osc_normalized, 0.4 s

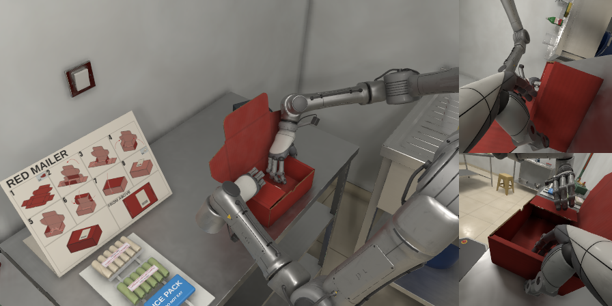R 567 -101 25, -30 -1 -95, 4 100 -2, 55, tips 13 15 134, 25 86 135, 6 87 135, -11 87 132. L 601 96 79, 46 -57 -69, 32 82 -47, 80, tips 11 -3 134, 25 -100 135, 7 -98 135, -11 -99 131. Base. Camera 68 854 1001, 48 -60 -64, -78 -62 1

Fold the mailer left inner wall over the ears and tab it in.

[0.000, 0.000, 0.000, 0.000, 0.000, 0.000, -0.06, 0.000, 0.000, 0.000, 0.000, 0.000, 0.000, 0.000, 0.000, 0.000, 0.000, 0.000, 0.000, 0.011, -0.008, -0.060, 0.117, 0.031, 0.081, 0.26, 0.012, -0.171, -0.013, -0.009, 0.108, 0.001, -0.002, 0.053, -0.003, 0.000, 0.028, 0.000, 0.000, 0.000, 0.000]
